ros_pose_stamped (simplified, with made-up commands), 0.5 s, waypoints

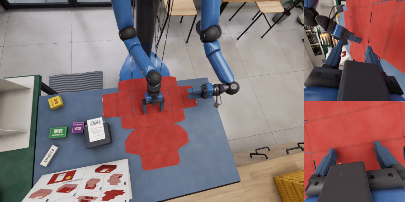R 622 -91 20, 50 -2 -87, -3 -100 0, 94. L 584 124 107, -12 -92 -37, 22 34 -91, 57. Base. Camera 821 -233 843, -29 17 -94, 19 98 11
right_pose: {position: {x: 0.6222, y: -0.0912, z: 0.0204}, orientation: {x: 0.966, y: -0.016, z: 0.259, w: 0.004}}
right_gripper: {position: 0.0940}
left_pose: {position: {x: 0.5844, y: 0.1244, z: 0.1068}, orientation: {x: 0.125, y: 0.819, z: -0.560, w: 0.012}}
left_gripper: {position: 0.0570}
base: {forward: 0.0000, left: 0.0000, turn_left: 0.000}

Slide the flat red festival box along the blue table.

right_pose: {position: {x: 0.5675, y: -0.0893, z: 0.0091}, orientation: {x: 0.965, y: -0.011, z: 0.261, w: 0.003}}
left_pose: {position: {x: 0.5848, y: 0.1244, z: 0.1064}, orientation: {x: 0.125, y: 0.819, z: -0.559, w: 0.012}}
base: {forward: 0.0003, left: 0.0000, turn_left: 0.000}
